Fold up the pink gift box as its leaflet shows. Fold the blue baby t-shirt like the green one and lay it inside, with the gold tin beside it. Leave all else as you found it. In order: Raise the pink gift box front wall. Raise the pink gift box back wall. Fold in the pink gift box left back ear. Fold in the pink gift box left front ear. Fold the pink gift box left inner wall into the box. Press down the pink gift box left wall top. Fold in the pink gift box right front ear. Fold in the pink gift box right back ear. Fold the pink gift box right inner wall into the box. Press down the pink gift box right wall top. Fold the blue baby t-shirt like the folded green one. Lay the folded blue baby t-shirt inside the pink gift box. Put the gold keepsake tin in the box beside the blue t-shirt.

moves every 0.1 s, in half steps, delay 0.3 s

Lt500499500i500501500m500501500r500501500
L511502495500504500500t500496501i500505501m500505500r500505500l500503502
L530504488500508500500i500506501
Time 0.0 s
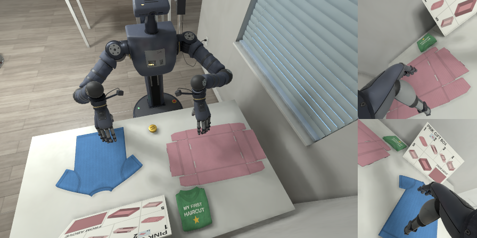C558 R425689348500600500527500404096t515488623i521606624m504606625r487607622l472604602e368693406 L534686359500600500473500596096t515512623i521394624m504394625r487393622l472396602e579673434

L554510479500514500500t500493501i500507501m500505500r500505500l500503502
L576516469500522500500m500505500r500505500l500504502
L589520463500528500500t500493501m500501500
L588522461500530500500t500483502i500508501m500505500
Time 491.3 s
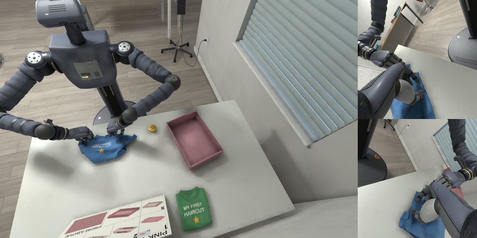C558 R382722349516598486576497565011t514528624i515565625m507543574r490541566l478539559e283677361 L421722359494598479599502484011t514471624i515435625m507456574r490460566l478461559e501673419

L502506499t502493498i501507498m500500497r500500497l501500498
Rt500505500i500494500 Lt502493498m500500497l501499498
Rt501504500i501494500 L502508499t501493498i501508498m500500497r500500497l500499498
Rt501504500i501494500 Lt501492498m500500497l500500498
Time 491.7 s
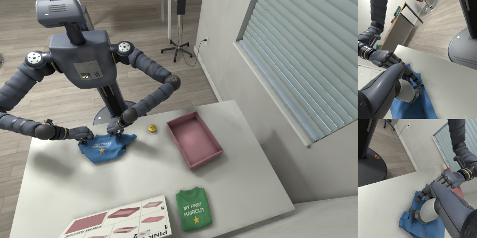C558 R382722349516598486576497565010t514529624i515565626m507543574r490541566l478539559e283677361 L421722359494598479599502484000t515461622i517445622m507456570r490460563l479461556e501674419

Rt502504500i501494500 Lt502491497i502509497m500500497r500499497l500500498
Rt501504500i500493499 Lt502490497m500500497l500499498
Rt501504500i501493499 Li502510497r500499498
Rt501504500i501493499 Lm500499498r500499498l500499499
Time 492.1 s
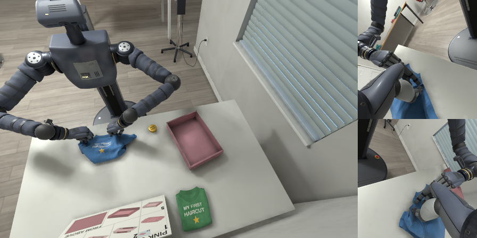C558 R382722349516598486576497565002t514534624i516558626m507543574r490541566l478539559e283677361 L421722359494598479599503484000t515461622i517445623m507456567r490460560l479460554e501674419

R500506500t501505500i501494498 Ll500499499
Rt501506500i501494498 L502510499t501489496i501510496r499499499
Rt501505499 Lr499498499
Rt502513496i502487496m500500498r500500498l501500499
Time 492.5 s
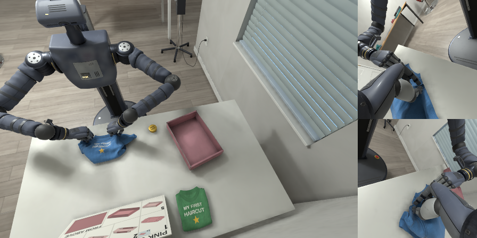C558 R382722349516598486576497565000t514537624i516554626m507543574r490541566l478539559e283677361 L421722359494598479599503484000t515461622i517445623m507456564r490459557l479459552e501674419

R501506497t503520493i504481492m500500497r500500497l501500497
Rt503522492i504479491m500500497 L502508499
Rm500500497r500500497l501500497
Rt503520492m500500497r500500497l501501498
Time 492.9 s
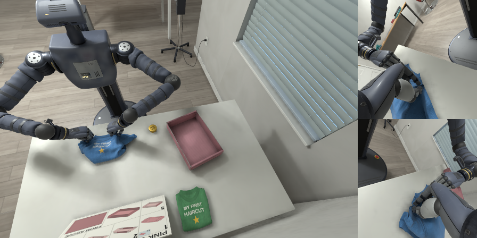C558 R382722349516598486576497565000t514537625i517552626m507544574r490541566l479539559e283677361 L421722359494598479599503484000t515461622i517446623m507455563r490457556l478458551e501674419

Rm500500497l501501498
Rm500500497r500500497l500500498
Rm500500497l500500498
Rm500500497r500501497l500500498
Rm500500497l500501498
hold
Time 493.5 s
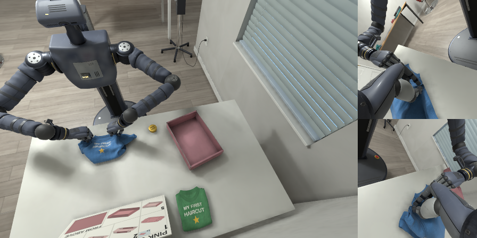C558 R382722349516598486576497565000t514538625i517552626m507544568r490540560l479540554e283677361 L421722359494598479599503484000t515461622i517446623m507455563r490457556l478458551e501674419

R499500498503500501500m500501498r499501498 L502504499
R499490498504502500500l500501499 L502492499503498501500
R500480500504504500500m500501499 L502480499504496503500
R500470500504504500500r500502499 L502470499504494505500
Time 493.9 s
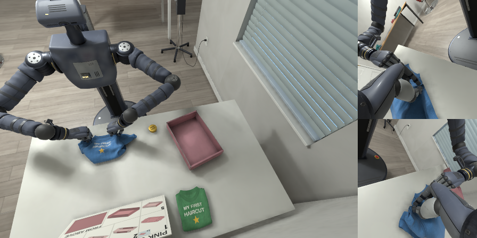C558 R382722349516598486576497565000t514538625i517552626m507544564r490541558l479540552e283677361 L421722359494598479599503484000t515461622i517446623m507455563r490457556l478458551e501674419

R499466503504504500500 L501466502504496505500
R499466503504504500500 L498466501504496503500
R498466501505506497500 L498464501504494505500
R498464501507510497500 L498460501503492507500
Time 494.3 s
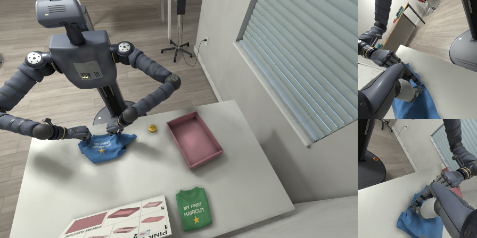C558 R382718349516598489577495563000t514538625i517552626m507545563r490542556l478541551e283676360 L421719359493598481599505487000t515461622i517446623m507455563r490457556l478458551e501673419

R496460502508512494500 L497458504504490509500
R495456504510512493500 L496456506505488511500
R494454505511512495500 L496454506505488511500e510480513
R494450507511512495500 L496452506505488511500e510478513
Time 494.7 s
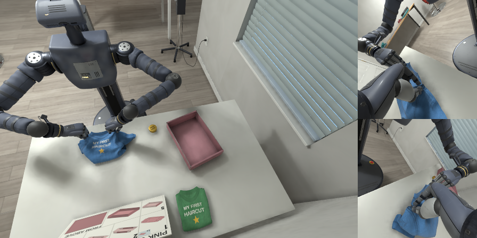C558 R381710349517598492580491559000t514538625i517552626m507545563r490543556l478541551e282674360 L421711359490598484599509491000t515461622i517446623m507455563r490457556l478458551e502670420

R493450508510514493500 L493450510507488510500e506484508
R493450508510514493500 L493450510507488510500e507488510
R491452509510512493500 L493452510505488511500
R491454509510512493500e481482511 L493454512505488511500
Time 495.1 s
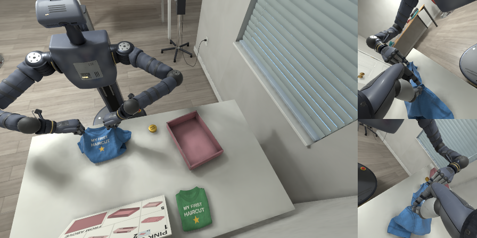C558 R380700351520598498585484551000t514538625i517552626m507545563r490543556l478541551e279671362 L420701360484598486599517500000t515461622i517446623m507455563r490457556l478458551e504667422

R492454511511512495500e481482511 L493454514505488511500
R492454515511512495500e483482510 L492454515505488511500
R491454518511512495500 L491454518508488512500
R487450519513512494500 L491450519508488512500
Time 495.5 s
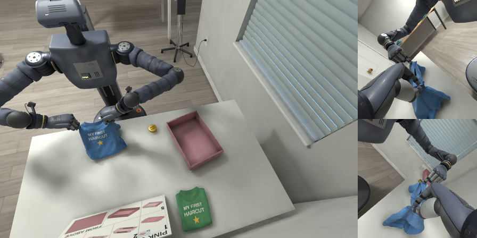C558 R379691352525597502588476542000t514538625i517551626m507545563r490543556l478541551e274668364 L418692362478597488597523509000t515461622i517446623m507455563r490457556l478458551e505664424

R486448522513512494500 L489448523507488510500
R486450526511512495500 L488452526507488510500
R488464521509510496500 L490462522506492508500
R496484511 L496482511503496505500
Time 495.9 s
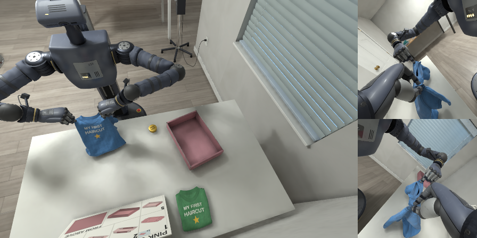C558 R377680356530595508590469530000t514538625i517551626m507545563r490543556l478541551e270664367 L416680366470595491593531520000t515461622i517446623m507455563r490457556l478458551e507661427

hold
hold
R499500498
hold
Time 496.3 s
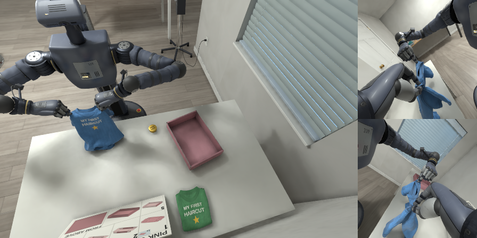C558 R375672361534594511591465522000t514537625i517551626m507545563r490543556l478541551e267662370 L414672371465594493590535527000t514461622i517446623m507455563r490457556l478458551e508659430

hold
hold
R500498500
hold
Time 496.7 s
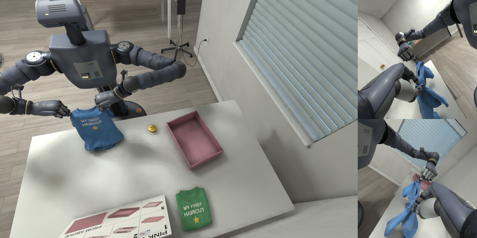C558 R375672360534594512591465522000t514537625i517551626m507545563r490543556l478541551e267662370 L414672371465593493590535527000t514461622i517446623m507455563r490457556l478458551e508659430

hold
hold
hold
hold
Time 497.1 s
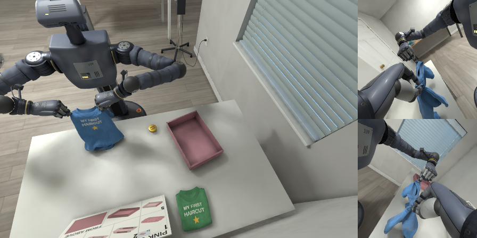C558 R375672360533594512591465522000t514537625i517551626m507545563r490543556l478541551e267662370 L414672371465593493590535527000t514461622i517446623m507455563r490457556l478458551e508659430

hold
hold
hold
hold
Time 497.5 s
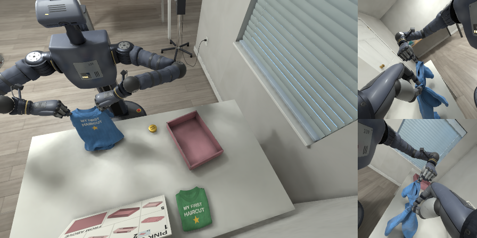C558 R375672360533594512591465522000t514537625i517551626m507545563r490543556l478541551e267662370 L414672371465593493590535527000t514461622i517446623m507455563r490457556l478458551e508659430

hold
hold
hold
hold
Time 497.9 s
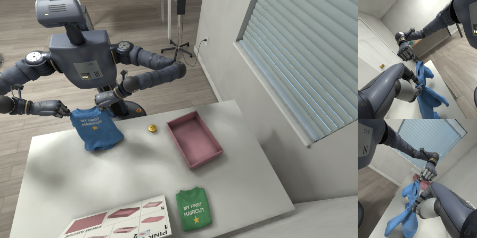C558 R375672360533594512591465522000t514537625i517551626m507545563r490543556l478541551e267662369 L414672371465593493590535527000t514461622i517446623m507455563r490457556l478458551e508659430

R497476499501502497500 L501474502499498503500
R494450501504504494500 L501450502499496507500
R493440503503506492500e496494502 L500440504499494507500e503478505
R495444504503506492500e494480505 L501442506499494507500e501478506
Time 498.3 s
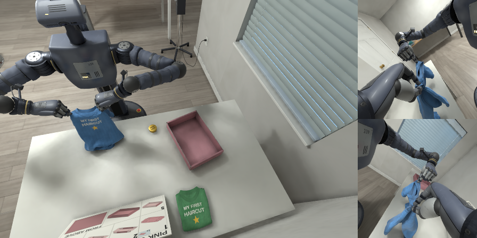C558 R375672360534594512591465522000t514537625i517551626m507545563r490543556l478541551e267662369 L414672371465593493590535527000t514461622i517446623m507455563r490457556l478458551e508659430

R495448504503504492500 L500446504498496510500e504486509
R495448504503504492500 L500450504498496510500i502511496
R495454504505506491500 L499454507500494509500
R494454507505506491500 L497454508500494509500
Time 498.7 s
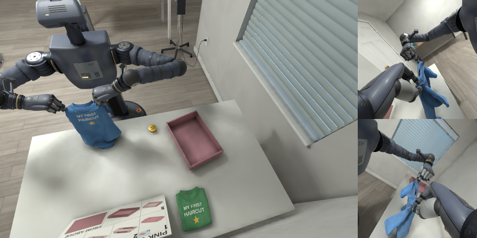C558 R374661361539591512590460518000t514537625i517551626m507545563r490543556l478541551e266660370 L414661371461592490587540530000t514461622i517446623m507455563r490457556l478458551e508655431

R494454511504506494500 L497454512500496509500t502488496
R494456516504506494500 L497456517502496508500
R494458520506506493500 L495458522502494508500
R492460526506506495500 L492460526502494508500
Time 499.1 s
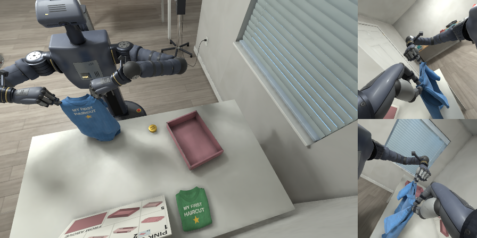C558 R373650362545588513588454513000t514537625i517551626m507545563r490543556l478541551e265657371 L413651372455589488582546533000t515461622i517446624m507455563r490457556l478458551e509653432

R489468529506506495500 L491468528502496508500
R489478529506506495500 L492478530503496507500
R491492528505506497500 L492490530504494505500e505488524
R491498528506506499500e482494522 L491498528504494503500
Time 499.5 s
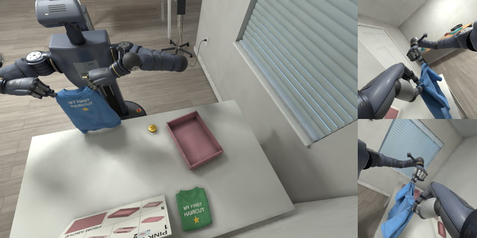C558 R372641366549586514586450507000t515537625i517551626m507545563r490543556l478541551e264654373 L412641377451586487578550536000t515461623i517446624m507455563r490457556l478458551e509650434

R490502531506504499500e479494525 L491502528506496504500
R490506531506504499500 L492506530506496504500
R490512531507504501500 L491510533505496502500
R492514530507504501500 L490512531505496502500
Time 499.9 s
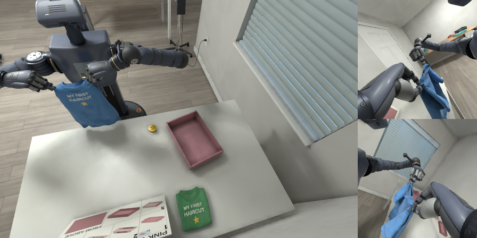C558 R370638372552584515585447501000t515537625i517551626m507545563r490543556l478541551e260653377 L410638383448584487575552541000t515461623i517446624m507455563r490457556l478458551e511648439

R493508519 L493510519
L498504505
R500500500
Lt502488496
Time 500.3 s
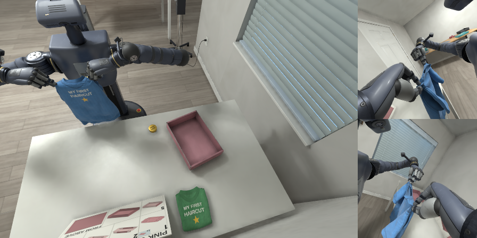C558 R368640379552583518585448496000t515537625i517551626m507545563r490543556l478541551e255653382 L408640390447584489572552545000t515461623i517446624m507455563r490457556l478458551e512649444

hold
hold
Li502512496
Li502512495
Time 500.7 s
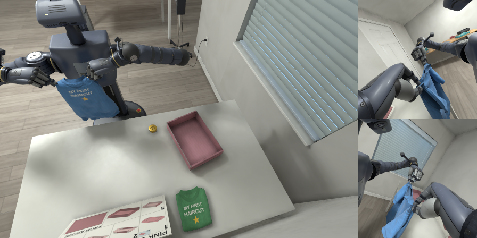C558 R368640380552583518585448496000t515537625i517551626m507545563r490543556l478541551e255653383 L408641390446584490572552546000t515461623i517446624m507455563r490457556l478458551e512649444

Lt502487495
R500500500 Li502512495
hold
hold
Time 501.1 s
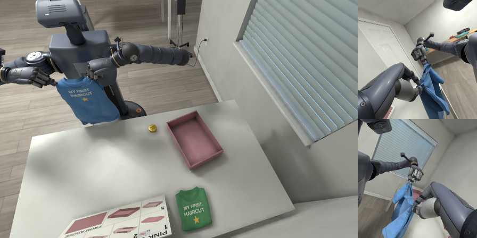C558 R368640380552583518585448496000t515537625i517551626m507545563r490543556l478541551e255653383 L408641390446584490572552546000t515461623i517446624m507455563r490457556l478458551e512649444

hold
hold
hold
hold
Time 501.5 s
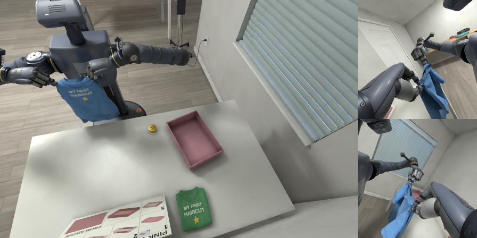C558 R368640380552583518585448496000t515537625i517551626m507545563r490543556l478541551e255653383 L408641390446584490572552546000t515461623i518446624m507455563r490457556l478458551e512649444

hold
hold
hold
hold
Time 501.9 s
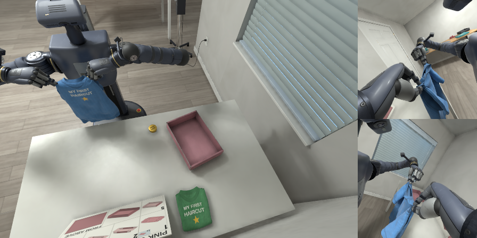C558 R368640380552583518585448496000t515537625i517551626m507545563r490543556l478541551e255653383 L408641390446584490572552546000t515461623i518446624m507455563r490457556l478458551e512649444

hold
hold
hold
hold
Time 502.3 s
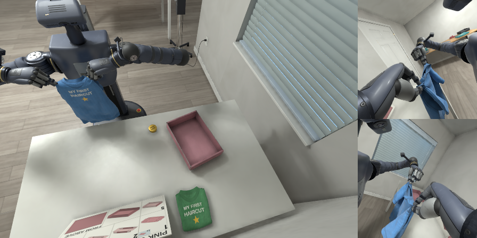C558 R368640380552583518585448496000t515537625i517551626m507545563r490543556l478541551e255653383 L408641390446584490572552546000t515461623i518446624m507455563r490457556l478458551e512649444

hold
R496526502502496504500 L497526504504504498500
R494554505503492507500 L493554503507508497500
R493566503505490511500 L492564502508510494500
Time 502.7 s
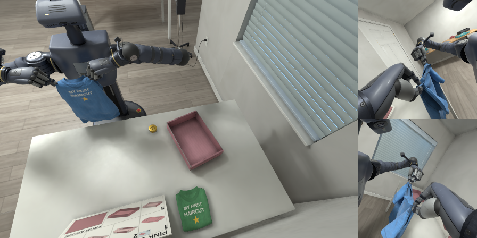C558 R368640380552583518585448496000t515537625i517551626m507545563r490543556l478541551e255653383 L408641390446584490572552546000t515461623i518446624m507455563r490457556l478458551e512649444

R496562500505490511500 L494562501508510494500e498514492
R498560501504490509500 L496560500509510496500e499514494
R498558501504492509500 L496558500509510496500
R499556498506492508500 L498556496509510496500
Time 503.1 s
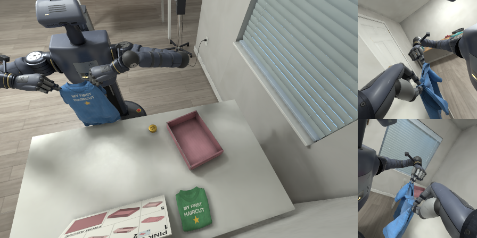C558 R367651381546586523588453499000t515537625i517551626m507545563r490543556l478541551e254656385 L407651391449586497576548544000t515461623i518446624m507455563r490457556l478458551e512652443

R502556495505492506500 L499556494509508496500
R503556492505492506500 L500556491507508497500
R504552489505492506500e507508490 L502554490507508497500
R505546487505492506500e511506486 L505548487507508497500
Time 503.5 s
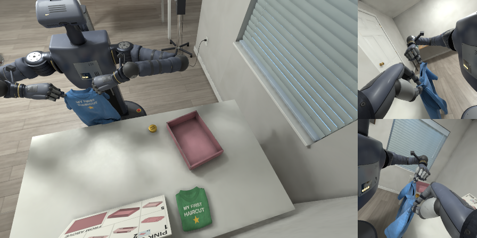C558 R366664381539587530591458503000t515537625i517551626m507545563r490543556l478541551e254659384 L406664391451587506581542541000t515461623i518446624m507455563r490457556l478458551e512656441

R506542484504494505500e513514485 L505542482507506497500
R509536476505496506500e517516479 L506534475507504497500
R510528464504496509500 L508526465507504497500
R515522451504496509500 L513522452509504496500
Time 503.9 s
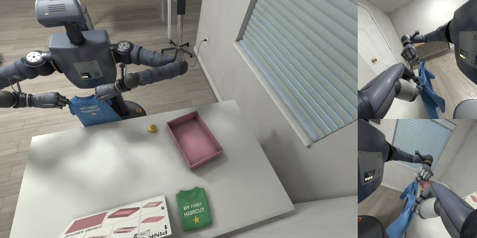C558 R367673379534587535592461507000t515537625i517551626m507545563r490543556l478541551e256661382 L407674389454588513584539539000t515461623i518446624m507455563r490457556l478458551e511660438

R517520441504498509500 L516520440509502496500
R520518433504498509500 L517520432508502494500
R520518429504498509500 L518518430508502494500e480502452
R521520431506498508500 L518520430509502496500e477500451
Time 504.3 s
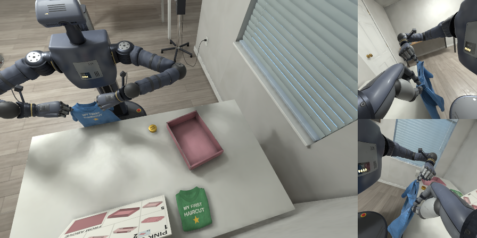C558 R369680372528587539594466508000t515537625i517551626m507545563r490543556l478541551e261665376 L409680382456588520586534538000t515461623i518446624m507455563r490457556l478458551e509663432

R520520433505498506500e547500463 L517520432506502495500
R518522439503500507500e543498469 L515522438506500495500
R517524441502502510500 L515524442506500493500
R516526444501502511500 L514528445507498492500
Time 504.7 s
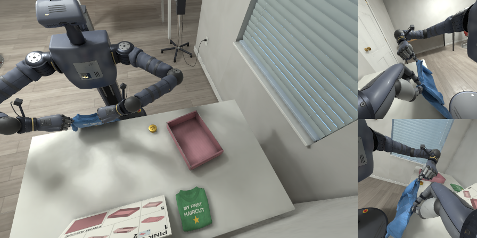C558 R373685356522587544596472509000t515537625i517551626m507545563r490543556l478541551e271668367 L413686366460587528588528539000t515461623i518446624m507455563r490457556l478458551e504664421

R516528444500500509500 L514530445507498492500
R517530446502500508500 L514530445506498493500
R516530449502502510500 L514530445506498493500
R514530449502502510500 L513530448507498492500
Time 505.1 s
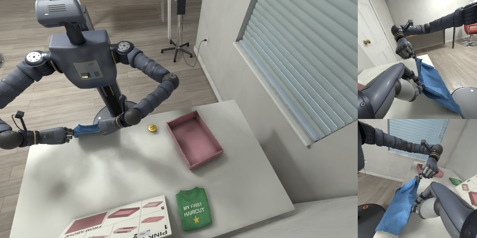C558 R376690344516587546597478508000t515537625i517551626m507545563r490543556l478541551e280668360 L416690355464588531589522540000t515461623i518446624m507455563r490457556l478458551e498665412

R515528451502502510500 L513528452507500492500
R514530454500504509500e541496483 L511528453505498491500
R515528456498504510500e537492485 L512528455503494492500e469496470
R513528457498506510500 L511528457502494490500e472492473
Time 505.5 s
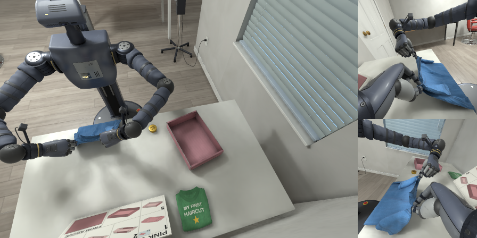C558 R379697332510587548599485506000t515538625i517551626m507545563r490543556l478541551e290670355 L419698342468588537589515542000t515461623i518446624m507455563r490457556l478458551e491667404

R514528458496506511500 L511528457502494490500
R512530459496506511500 L509528458502494490500
R511528462498506510500 L508528461503494492500
R511526466498506510500 L508526465503494492500
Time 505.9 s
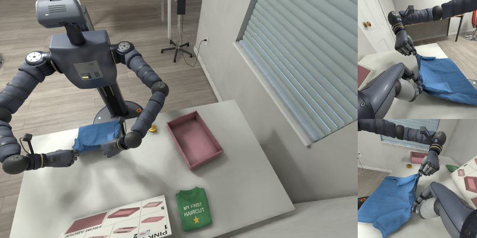C558 R381702323506588548600491504000t515538625i517551626m507545563r490543556l478541551e299669352 L421703333472588538589509545000t515461623i518446624m507455563r490457556l478458551e484666397

R510522469497506508500 L508524470502494490500
R509520472497506508500 L507520472502494490500
R506520475499506507500 L508520474503494492500
R505518478499506507500 L507518477501494493500
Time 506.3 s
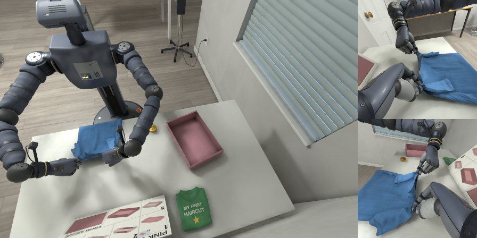C558 R384709314501589546600499499000t515538625i517551626m507545563r490543556l478541551e308669350 L424710324476589539587501550000t515461623i518446624m507455563r490457556l478458551e477667392

R506518480497506508500 L505518478501494493500
R505514482497508508500 L504514480501492493500
R505512487498506505500 L502512486502494495500
R502508490497504504500 L501508493502496495500
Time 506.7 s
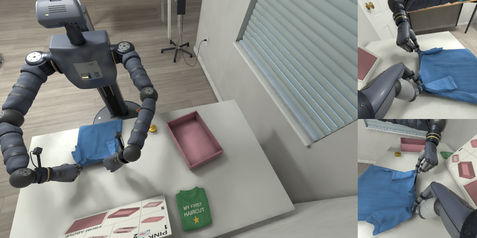C558 R385714309498589546600505494000t515538625i517551626m507545563r490543556l478541551e315669349 L425714319480590540584495553000t515461623i518446624m507455563r490457556l478458551e470667388

L501504497501498497500
hold
R501498502500500500500
hold
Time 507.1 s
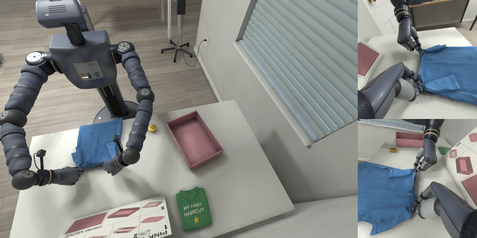C558 R386716306497590544599508490000t515538625i517551626m507545563r490543556l478541551e319669349 L426716316482590540582491557000t515461623i518446624m507455563r490457556l478458551e466667386

R500500500
hold
hold
hold
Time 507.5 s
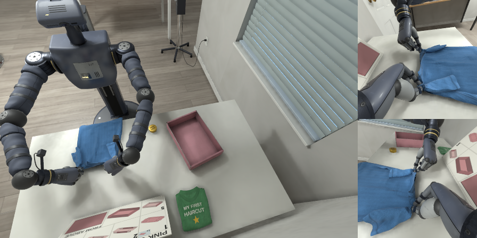C558 R386716306497590544599508490000t515538625i517551626m507545563r490543556l478541551e319669349 L426716316482590540582491557000t515461623i518446624m507455563r490457556l478458551e466667386

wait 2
R503504496502502504500 L502504499502498499500
R506508493503506505500 L504508498505494496500
R509510491502508508500 L505510497506492495500
R509512491502508508500 L505510496504492494500
R509512491501508506500 L503510496504494494500
R507510490501506506500 L504508498505494496500
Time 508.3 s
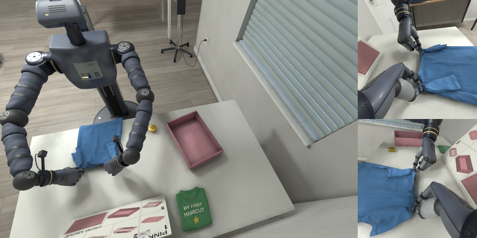C558 R386717305496589545599510489000t515538625i517551626m507545563r490543556l478541551e321669349 L426717316482589541581490558000t515461623i518446624m507455563r490457556l478458551e465667386

R507510490501506506500 L504508498505494496500
R507510492501506506500 L505510497504492494500
R505506496500504504500
R501502497 L502502499
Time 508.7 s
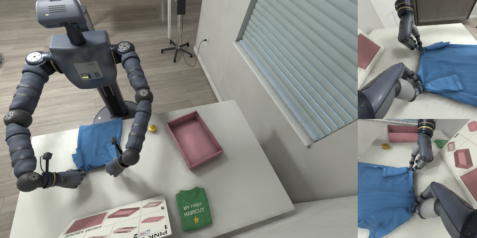C558 R388719303494588547597516483000t515538625i517551626m507545563r490543556l478541551e326669349 L427719315483588543577484562000t515461623i518446624m507455563r490457556l478458551e464667385

hold
hold
hold
L500500500502500499500
